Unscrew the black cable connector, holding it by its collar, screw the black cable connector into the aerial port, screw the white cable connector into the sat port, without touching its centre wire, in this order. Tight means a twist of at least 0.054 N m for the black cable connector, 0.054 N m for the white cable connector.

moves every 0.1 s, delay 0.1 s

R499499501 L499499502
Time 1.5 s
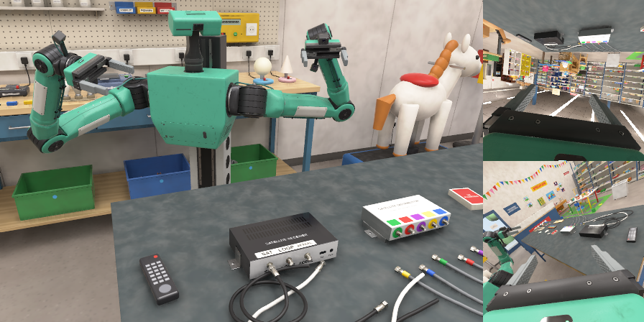C523 R419541489594519471467530411110e328603548 L564535531494529405600495492110e605593624

R499496501 L499496501
R499489502e500491500 L499489501e500490499
R499481502e500482500 L499481501e500482500
R499475502e500476500 L499475502e500476500
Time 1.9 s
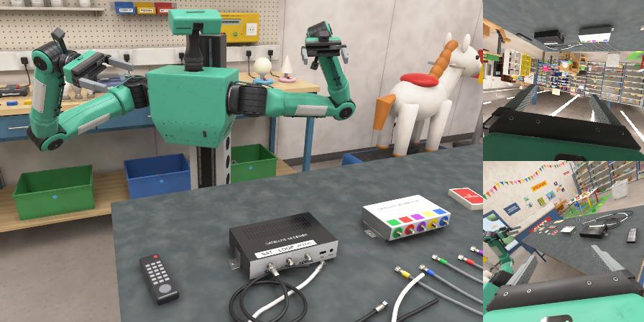C523 R419537489594519471467530411110e328599548 L564531530494529405600495492110e605588623

R499473502e500475499 L499473502e501474498
R499474501e501476499 L499473501e501475497
R500478501e501479500 L499477501e500478500
R500484501e500484502 L500484502e498484504
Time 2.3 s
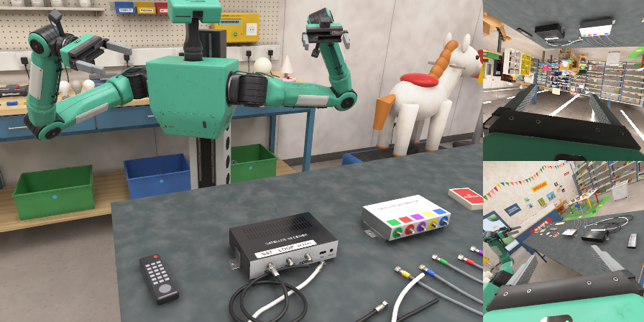C523 R419527489594519471467530411110e328588548 L564520530494529405600495492110e606578623

hold
L499498502
hold
hold
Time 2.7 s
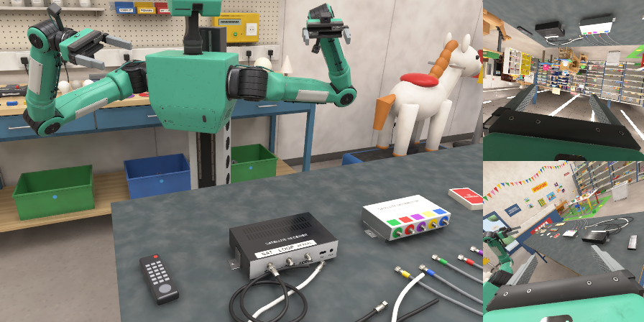C523 R420525489594519471467530411110e328587548 L564519531494529405600495492110e605577624

hold
L499498502
L498498500500501501500
L495497496500503502500
L490495492499506505500
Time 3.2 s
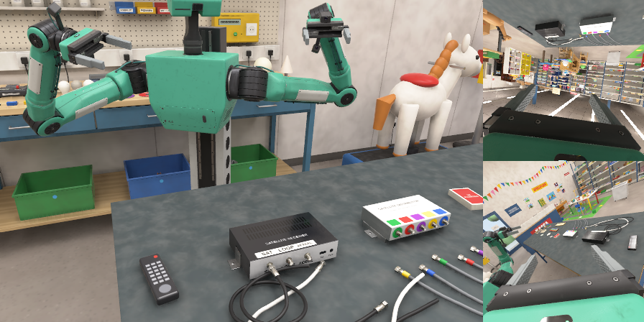C523 R420525489594519471467530411110e328586548 L564518530493529405600496491110e605576623

L485492487499509508500e504495488
L481489482499512511500e505493485
L477487478500515514500e506492480
L474484475500517517500e506491474
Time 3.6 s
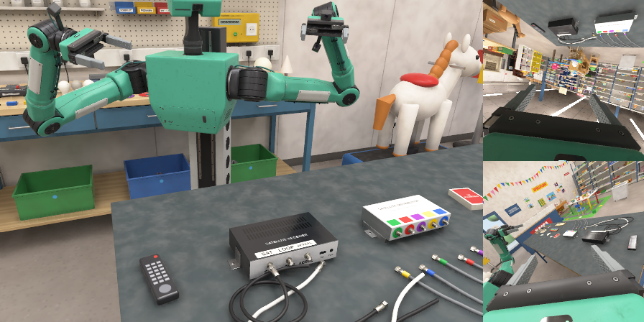C523 R420525489594519471467530411110e328586548 L558515523476526407597509477110e608574616

L473481471500518521500e506492470
L472478467501518525500e506492467
L472475463502518528500e505490464
L474473458504517532500e503488460
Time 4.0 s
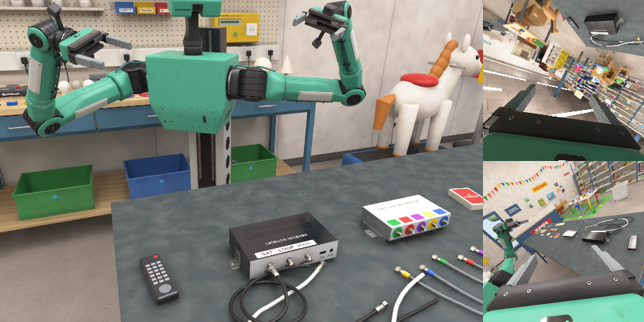C523 R420525489594519471467530411110e328586548 L547507509446514417580538454110e610570603

L479473451506516535500
L484475442508513538500
L489479431510510540500
L495487421513506541500
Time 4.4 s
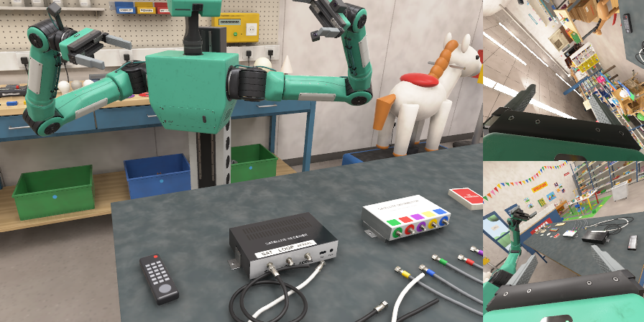C523 R420525489594519471467530411110e328586548 L540497486429487431539575446110e610565583

L500499410517502541500
L505514401521497542500
L509532392524492542500
L512548390526488540500
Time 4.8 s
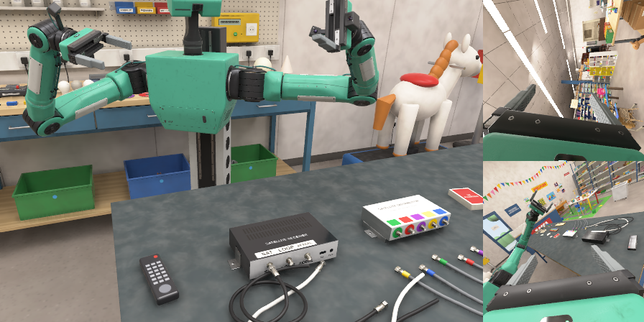C523 R420525489594519471467530411110e328586548 L542499447443464426485593467110e605561560

L512558395527486538500
L510558407525484535500
L505556420523482532500
L501551432520480529500
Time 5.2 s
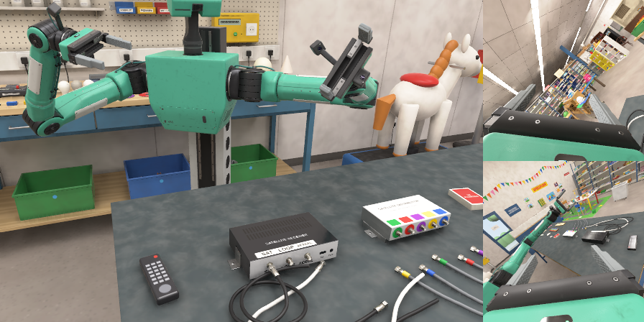C523 R420525489594519471467530411110e328586548 L547523405478472407440580491110e593559537

L500542444519479527500
L502532459519479525500
L502520475519482523500e465493467
L499517486519485521500e470496475
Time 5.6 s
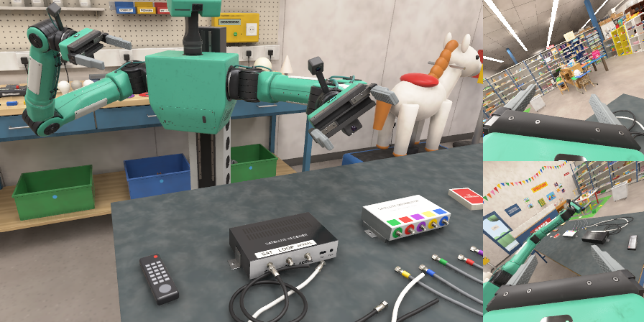C523 R419525489594519471467530411110e328586548 L549539383512496401417554488110e579556520

L493522491521488520500e470497477
L486533492523490520500
L478545494525490521500
L472555498525489521500e461499476
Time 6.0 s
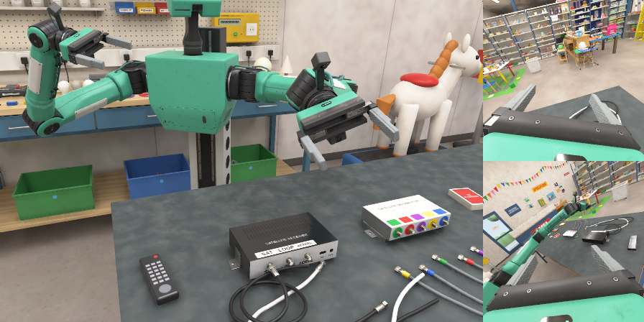C523 R420525489594519471467530411110e328586548 L545552378524531408406530486110e566555510

L468557504525488519500e459500477
R499499502 L468552509523488517500e460500479
L468547513521489515500e463502483
L471540515519490512500e465503485
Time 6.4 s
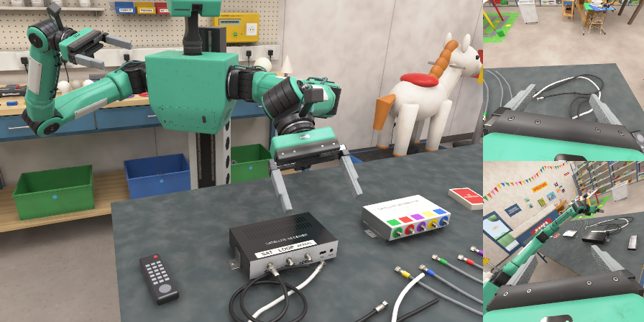C523 R419525489594519471467530411110e328586548 L532575379524566429403509476110e552555502

L473532515517492510500e469503489
L476525514514493508500e472502491
L481519513511494507500e476502491
L485513511508496505500e482502494
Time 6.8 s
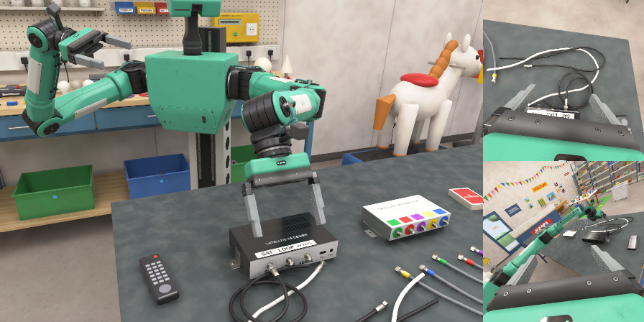C523 R419525489594519471467530411110e328586548 L521589384520583448406501466110e543556498

L490508508505498503500e487501495
L495503505503499501500
hold
hold
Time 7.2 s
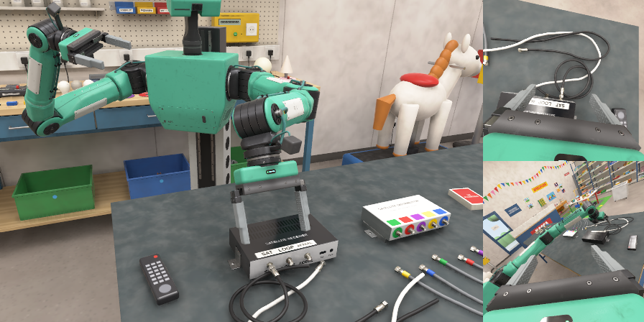C523 R419525489594519471467530411110e328586548 L518592386518588455407500463110e540556498

hold
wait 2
L500498502
L500497503
hold
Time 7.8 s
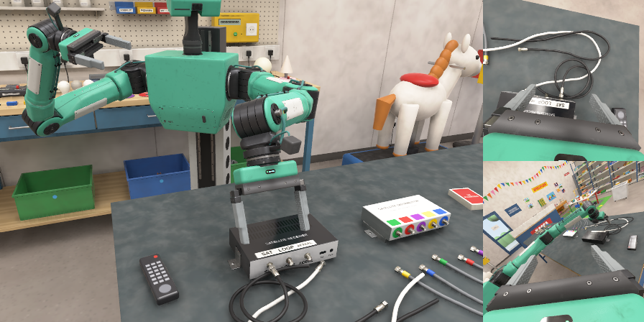C523 R419525489594519471467530411110e328586548 L518592386518587455407500463110e541556498

hold
hold
L500503502501500501460
L499509502502500501460
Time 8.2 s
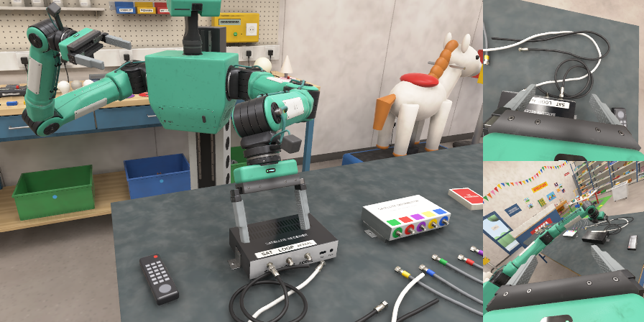C523 R419525489594519471467530411110e328586548 L518592386517588455407500463098e541556498

L499517501504500501460
L499522501506500502460
L500524501506500502462
L500523501505500502500
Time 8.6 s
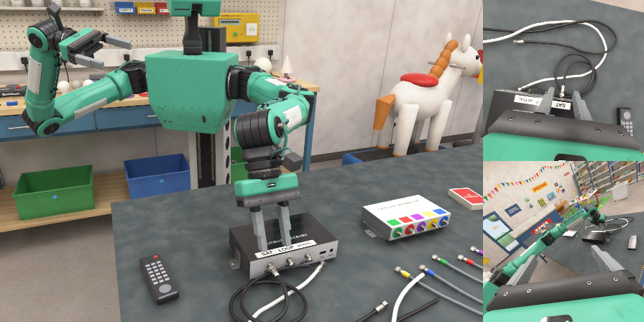C523 R419525489594519471467530411110e328586548 L518601386515591462407500463020e536560496

L500520501504500502500
L500516501503499501500
L500513501
L500511501500500500500
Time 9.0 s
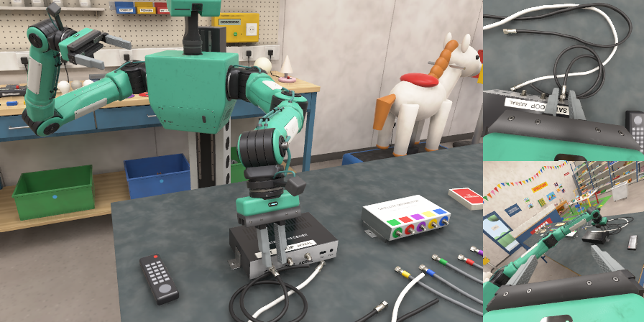C523 R419525489594519471467530411110e328586548 L518609386514593466407500463020e532563495

L501507500
L501504501
hold
hold
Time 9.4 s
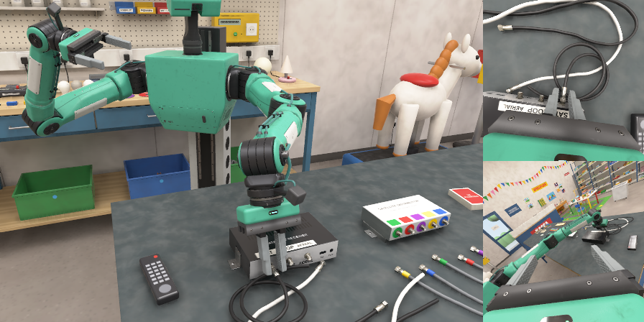C523 R419525489594519471467530411110e328586548 L518612385513593466407500463020e532565495

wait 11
L499500502
L499500502500500500488
hold
hold
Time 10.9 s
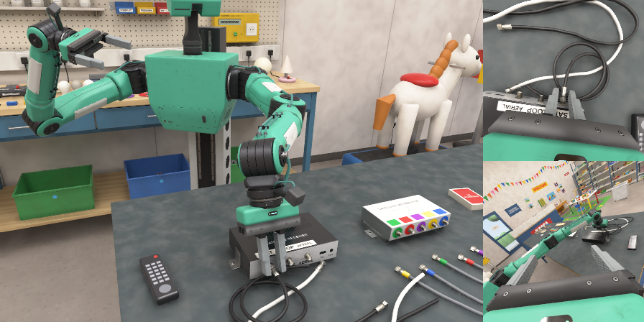C523 R419525489594519471467530411110e328586548 L518612385513593466407500463011e531565495

hold
L500499502500500499500
L500499502501500494497
L500499502502500488500
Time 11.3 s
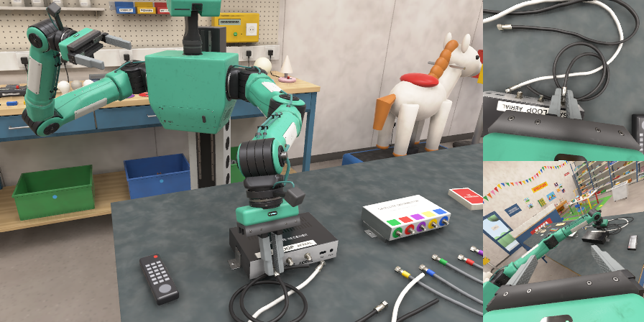C523 R419525489594519471467530411110e328586548 L518612385516593467407503463010e530564495

L499499501503500485500
L499498501503501485500
L499498502501501490500
L500498502500500496500
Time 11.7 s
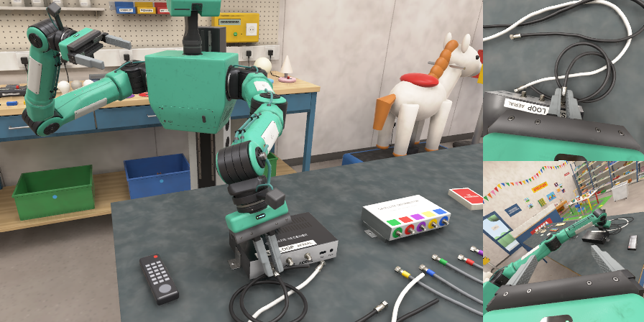C523 R419525489594519472467530411110e328586548 L518612385533590471409522464010e519563493

hold
R500499502
L500498502499500500507
hold
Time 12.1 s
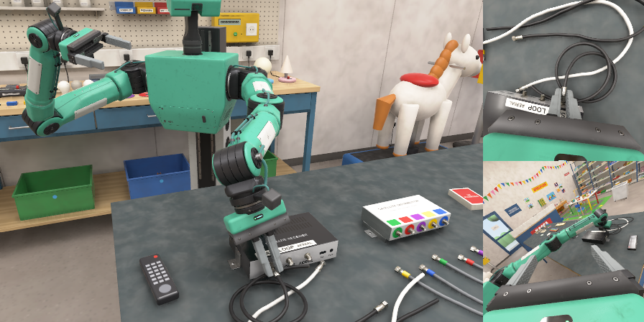C523 R419525489594519471467530411110e328586548 L518612385534589471410523464016e517563493

hold
hold
L500499503499500502500
L500500503498500512500
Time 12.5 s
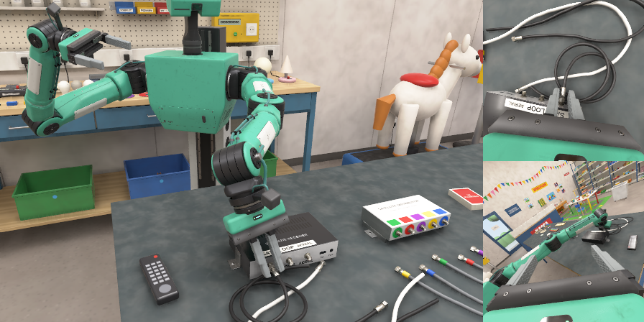C523 R419525489594519471467530411110e328586549 L518612385534589471410523464017e517563493

L501500503496500522500
Re501502499 L502499503494500528500e549507507
L501499502494500529500
L499500502494501530500
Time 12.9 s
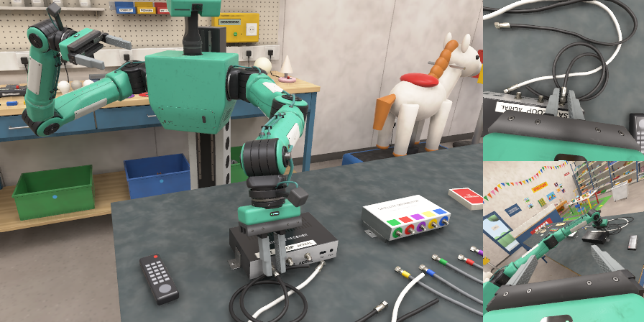C523 R420525489594519471467530411110e328586548 L518612385501593463408487463017e538566496

L498499502494502530500
L499499502494502529500
L499499502494502527490
L499499502496501518500
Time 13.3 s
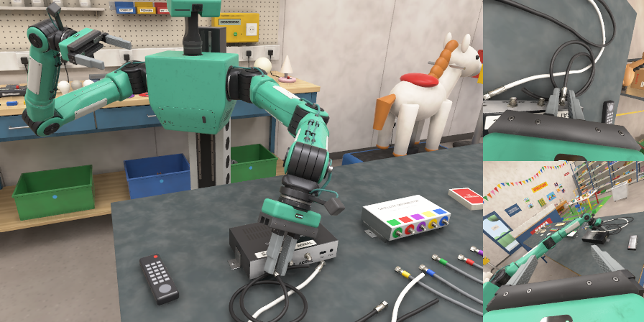C523 R419525489594519471467530411110e328586548 L518612385464582455420448468012e551575502

hold
hold
hold
hold
L500499502502499489500
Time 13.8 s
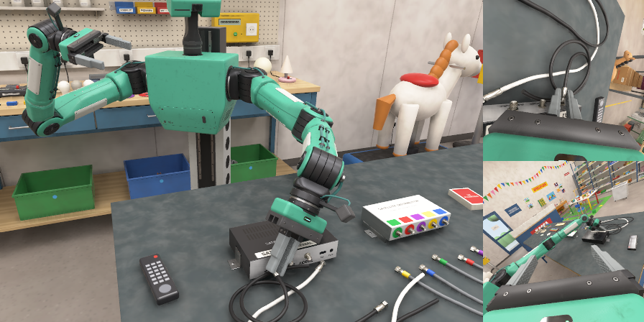C523 R419525489594519471467530411110e328586548 L518612385459579454424443469011e552576503

L500499502504498477500
L500499502506498471500e467475487
L500499502506499471500
L500499502506499471500
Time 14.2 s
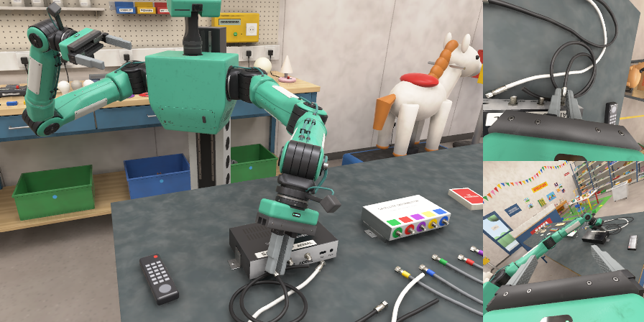C523 R419525489594519471467530411110e328586548 L518612385486591460411471465011e542567498

L500499502506499472500
L500499501506500472500
L500498501505500473500
L500498502503500482500
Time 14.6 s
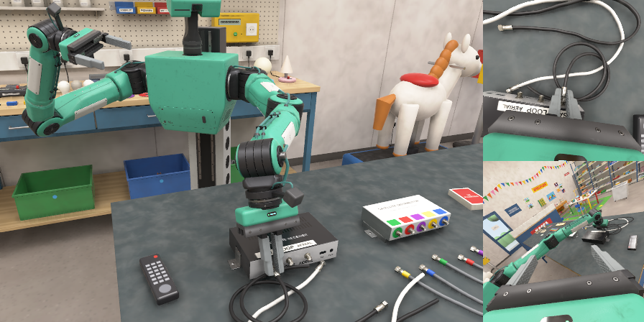C523 R419525489594519471467530411110e328586548 L518612385524592469408512464010e520563493

L500498502
hold
L501498502
L500498502499500500507
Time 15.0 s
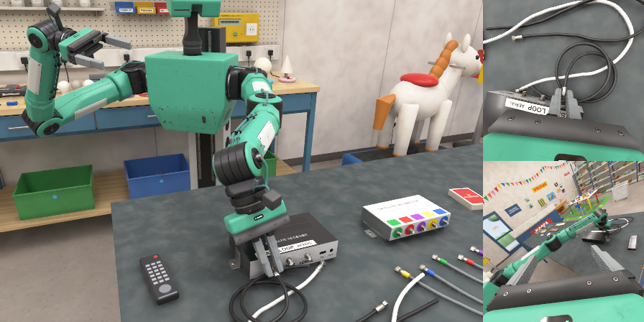C523 R419525489594519471467530411110e328586548 L518612385534590472410523464010e516563493

hold
hold
hold
L501498503499500502500
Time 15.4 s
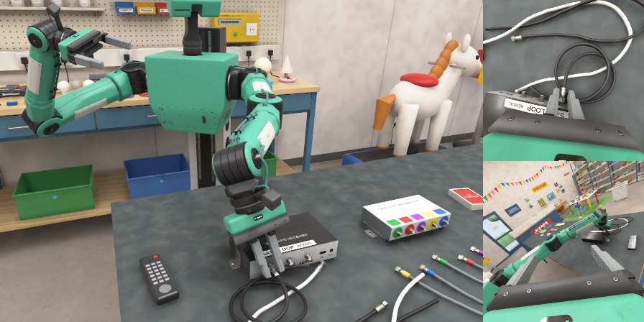C523 R419525489594519471467530411110e328586548 L518612385534590471409522464017e516563493

L501500503497500515500
L501500503494500529500
L502500503492500537500
L500498503492501539500e555517513
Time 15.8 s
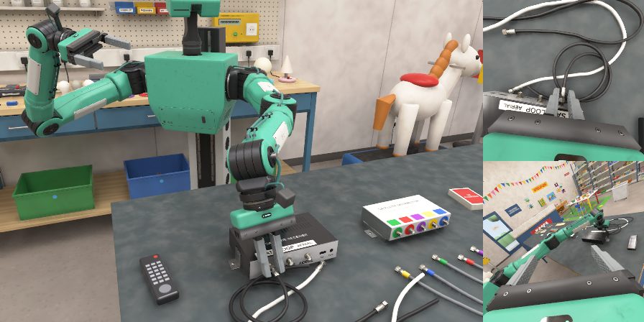C523 R419525489594519471467530411110e328586548 L518612385510593465407496463017e537566496

L499499502492502540500
L498497501492503537490
L500498501495502524500
hold
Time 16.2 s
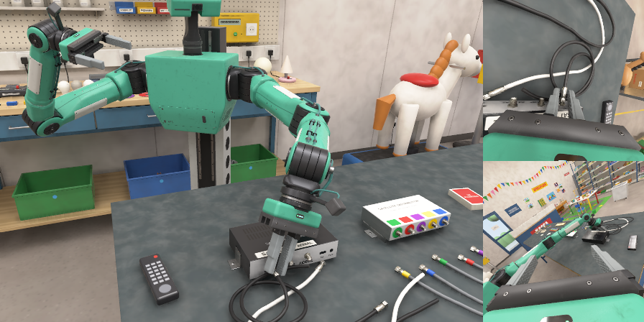C523 R419525489594519471467530411110e328586548 L518612385462581455422446469012e552575502

hold
R498499502 L499498502500499498500
L500499502503499485500
R500499502 L500499502506498470500
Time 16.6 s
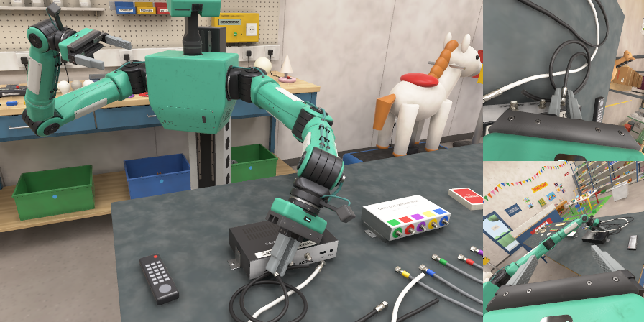C523 R419525489594519471467530411110e328586548 L518612385461580454422445469011e551574502

L500499502507498462500
L500499502507499462500
L500500501508499463500
L500499501507500465510
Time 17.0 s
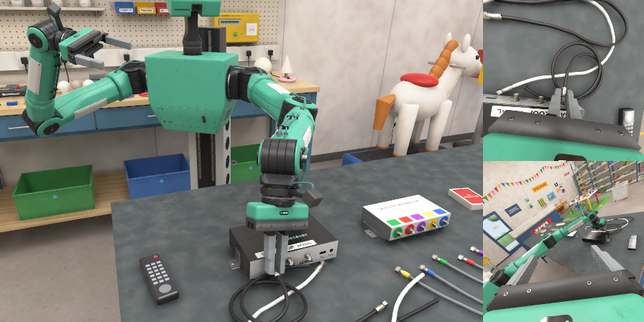C523 R419525489594519471467530411110e328586548 L518612385509593465407495464011e530564495

L500498502504500477506
L500498502501500491500
hold
L501498503499500502500
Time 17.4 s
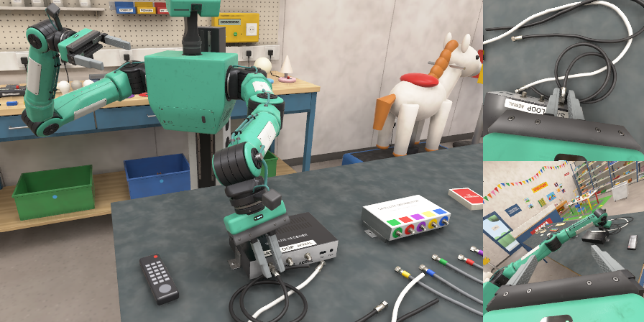C523 R419525489594519472467530411110e328586548 L518612385534589471410523464017e517563493

R500499501 L500500503497500515500
L500501503494500530500e558505506
L502500503493500538500
L500498503492501539500
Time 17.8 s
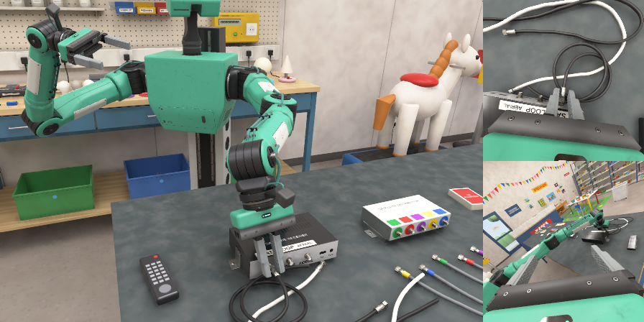C523 R419525489594519471467530411110e328586548 L518613385509593465407495463017e537565496

L498498502492502539500
R498500501 L498498502492502537490
L499498501495502524500
hold
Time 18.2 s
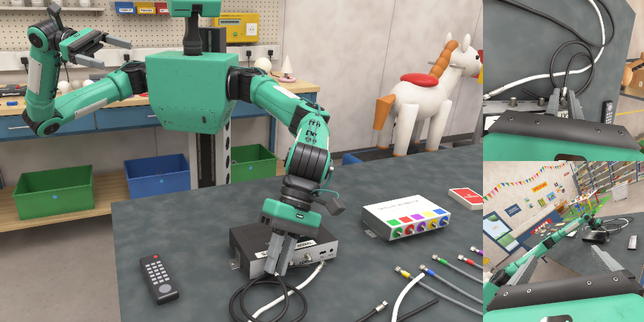C523 R419525489594519471467530411110e328586548 L518612385462581454422446469012e552575502

L499498502499500502500
L499498502500499498500
L500499502503499485504
L500499502506498471500
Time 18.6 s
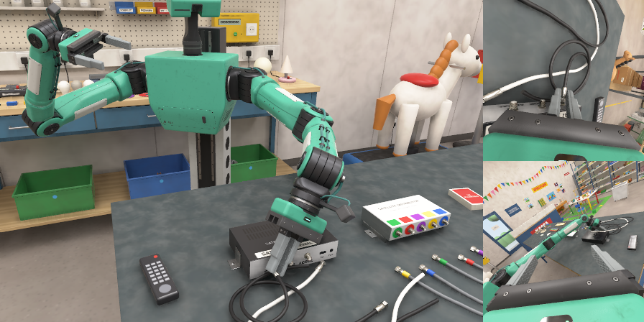C523 R419525489594519472467530411110e328586548 L518612385462580455422445469011e551574502

L500499502507498463500
R499499501 L500499501507499462500
L500499501507500462500
L500499501507500465510
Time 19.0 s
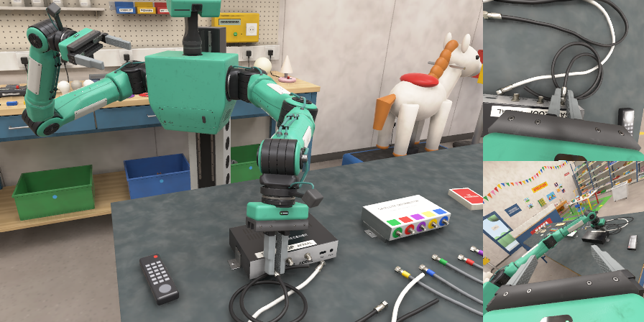C523 R419525489594519471467530411110e328586548 L518612385509593465407495464011e530565495

L500498502504500477506
hold
hold
L501499503499500503500
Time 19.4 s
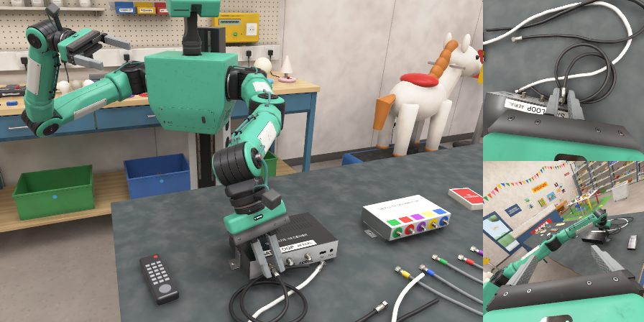C523 R419525489594519472467530411110e328586548 L518612385534589470409522464017e518564493

R500499501 L499500502497500515500
L499501503495500529500e552505507
L502500503493500537500
R502499502 L501499503492501539500
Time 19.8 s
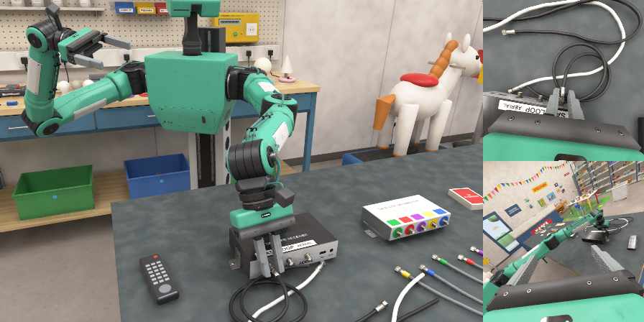C523 R419525489594519471467530411110e328586548 L517612385516593466407502463017e530564495

L499498502492502540500
R498500501 L499498501492502537490
L500498501495501524500
hold
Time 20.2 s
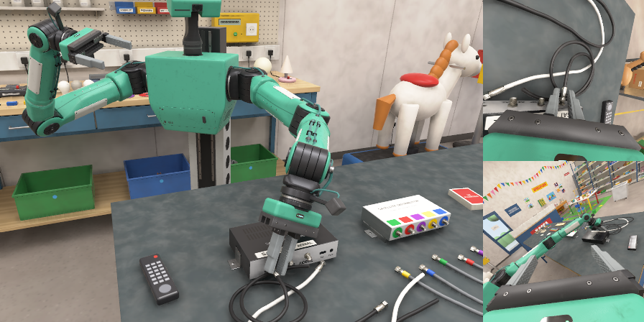C523 R419525489594519471467530411110e328586548 L518612385462580454422446469012e552576503

hold
L499499502500500497500
L499500502503499485500
L500500502506499471500
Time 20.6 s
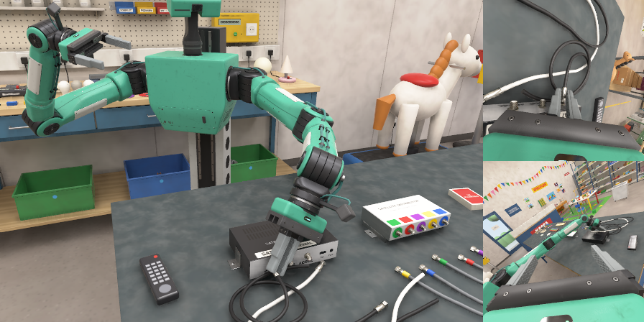C523 R419525489594519471467530411110e328586548 L518612385462580454422445469010e551574502

L500500502508498463500
L500500501508499462500
L500500501507500462500
L500499501506500465510
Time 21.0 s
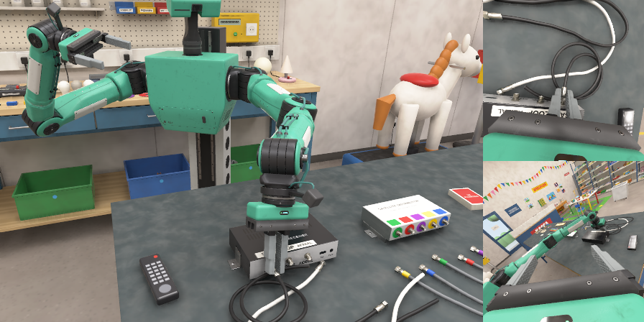C523 R419525489594519471467530411110e328586548 L518612385509593465407495463010e530565495

L500499501504500477506
L500499502
hold
R502498502 L502498503499500503500
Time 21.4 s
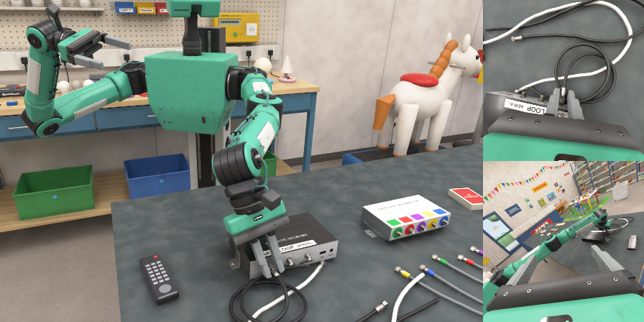C523 R419525489594519472467531411110e328586548 L518612385534589471410523464016e517564493

R501499502 L500500503497500515500e529500502
L499501503494500529500
L502500503492500537500
L501499502492501540500
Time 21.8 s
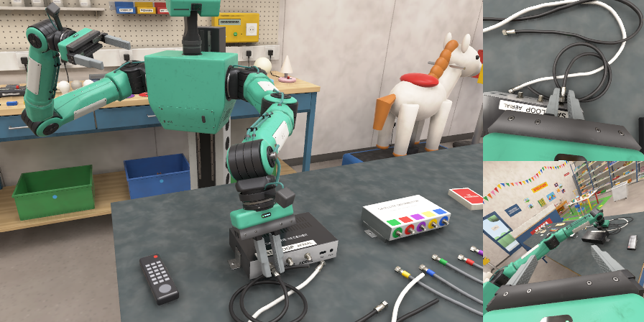C523 R419525489594519471467530411110e328586548 L518612385516593466407503463016e530564495

L499498502492502540500
R498499501 L498498502493502537491
L499497501495502523500
L500498501497501509500
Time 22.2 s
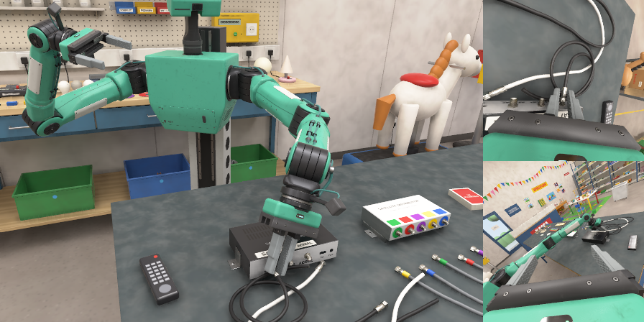C523 R419525489594519471467530411110e328586549 L518612385462581455422446469012e552576502

L500498501499500502500
L500498501500499498500
L500499502503499485500e485485493
L500499502506498471500
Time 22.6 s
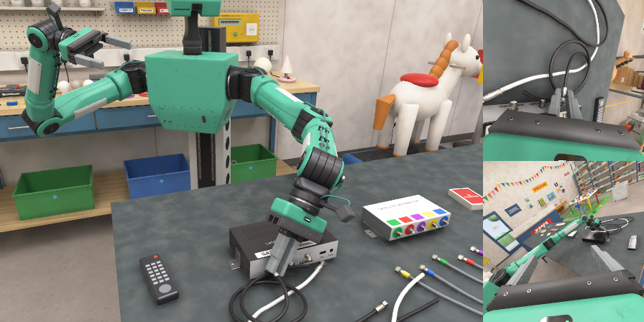C523 R419525489594519471467530411110e328586548 L518612385462580455422445469012e551574502

L500499501507498463500
L500499501507498462500
L500499501507499462500
L500499501507500465500
